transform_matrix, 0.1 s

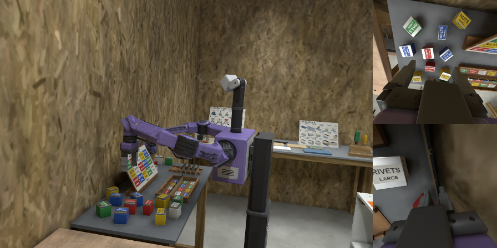R 699 -199 65, 30 4 -95, 95 12 30, 24. L 480 411 220, 0 0 -100, 6 -100 0, 94. Base. Camera -260 1718 682, 33 -93 -16, -94 -34 5
right matrix: -0.125 0.947 0.296 0.699 0.992 0.119 0.038 -0.199 0.001 0.299 -0.954 0.065; gripper: 0.024
left matrix: 0.998 0.062 -0.002 0.480 0.062 -0.998 -0.002 0.411 -0.002 0.002 -1.000 0.220; gripper: 0.094
base: 0.000 0.000 0.000

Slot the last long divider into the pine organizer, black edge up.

right matrix: -0.124 0.945 0.304 0.700 0.992 0.118 0.039 -0.197 0.001 0.306 -0.952 0.065
left matrix: 0.998 0.062 -0.002 0.480 0.062 -0.998 -0.002 0.412 -0.002 0.002 -1.000 0.220
